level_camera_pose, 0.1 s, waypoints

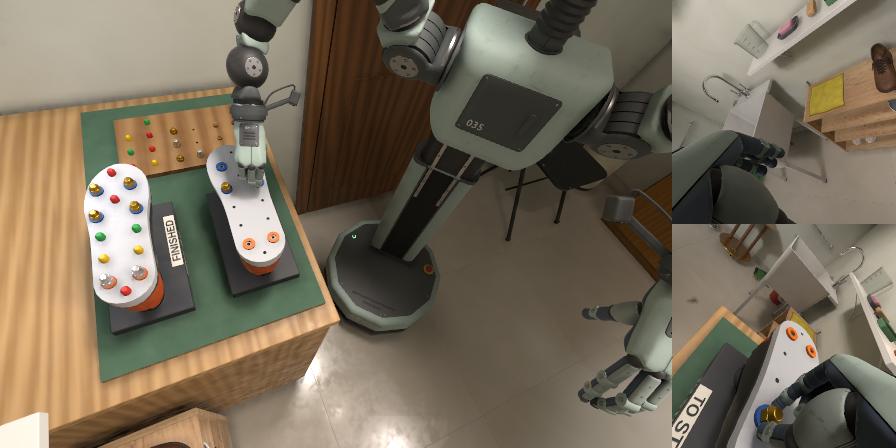R -75 548 434, 0 100 0, 9 0 -100, 5, tips 12 28 105, 13 53 106, 5 37 62, -8 34 55. L 350 357 76, 0 100 0, 38 0 92, 81, tips 13 10 103, 18 -89 104, 3 -89 105, -11 -90 102. Base. Camera 737, 13 84 52, 99 -15 0
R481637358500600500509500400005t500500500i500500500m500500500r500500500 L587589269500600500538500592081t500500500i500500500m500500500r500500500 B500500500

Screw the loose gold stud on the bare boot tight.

R481637358500600500502500400000t501508498i502487497m500500498r500500498
